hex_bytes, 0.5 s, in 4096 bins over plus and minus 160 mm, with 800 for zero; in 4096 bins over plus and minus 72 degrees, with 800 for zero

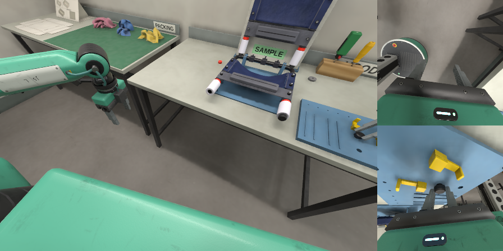R 676 452 326, -58 82 0, 1 0 -100, 28. L -258 399 382, 0 100 0, 27 0 96, 72. Base. Head 15 51. Camera 1293, 0 78 63, 100 0 0

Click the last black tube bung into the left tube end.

396727697826927715FFA8007FE7FF800800800585800800800800800
